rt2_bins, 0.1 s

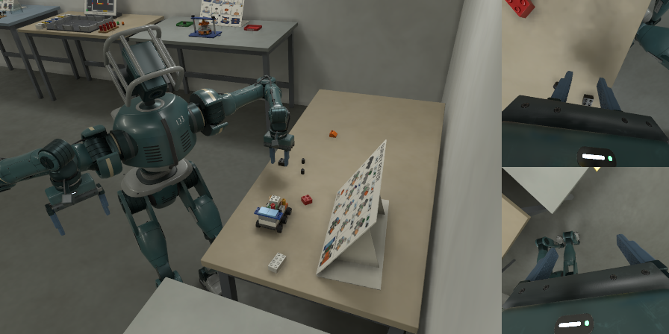R 369 -361 306, 0 0 -100, 0 -100 0, 110. L 262 387 97, 1 -1 -100, -87 -49 0, 46. Base. Camera 1295 -411 996, -69 44 -58, 58 81 -7

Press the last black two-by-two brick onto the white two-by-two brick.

0 128 128 128 128 128 128 0 115 140 123 129 128 126 148 128 128 128
